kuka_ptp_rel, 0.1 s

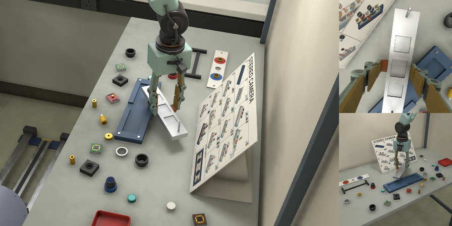R joints -21 45 106 0 28 76, 741 270 888, 1 0 -100, -82 -57 -1, 71. Torso joints 165. Base. Camera 889 -829 1851, -9 74 -67, 98 19 8

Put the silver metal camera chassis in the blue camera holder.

PTP_REL {A1 -0.04, A2 -0.01, A3 -0.12, A4 0.73, A5 0.50, A6 -4.39}
GRIP(61.5)
